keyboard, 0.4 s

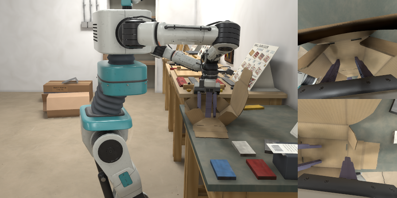R 266 389 1331, 0 100 1, -19 1 -98, 0. L 287 426 1464, -7 78 -62, 99 0 -11, 60. Base. Camera 1225, 0 23 97, 100 0 0

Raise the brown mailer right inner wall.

R> a3 f5 s94 i2 q4 z62
